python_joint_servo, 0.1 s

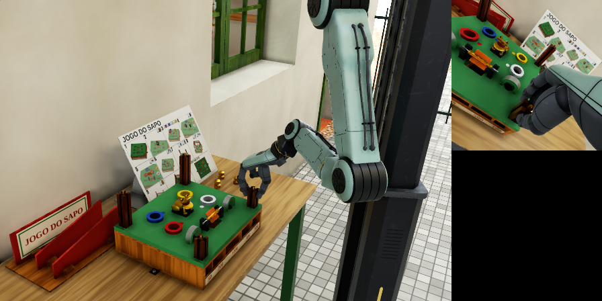R joints 73 -37 128 29 -66 -53, 240 -158 146, 1 -1 -100, 90 -43 1, 22, tips 19 35 148, 31 76 150, 8 76 149, -14 52 68. Torso joints 834. Base. Camera 268 1071 857, 5 -91 -42, -100 -7 4
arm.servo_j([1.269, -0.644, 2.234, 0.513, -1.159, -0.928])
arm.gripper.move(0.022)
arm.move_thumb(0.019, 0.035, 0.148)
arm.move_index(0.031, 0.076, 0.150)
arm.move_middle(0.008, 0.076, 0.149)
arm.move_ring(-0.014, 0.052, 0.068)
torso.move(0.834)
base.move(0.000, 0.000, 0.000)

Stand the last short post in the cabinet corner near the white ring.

arm.servo_j([1.269, -0.643, 2.219, 0.516, -1.146, -0.937])
arm.gripper.move(0.007)
arm.move_thumb(0.021, 0.057, 0.141)
arm.move_index(0.029, 0.064, 0.146)
arm.move_middle(0.007, 0.065, 0.145)
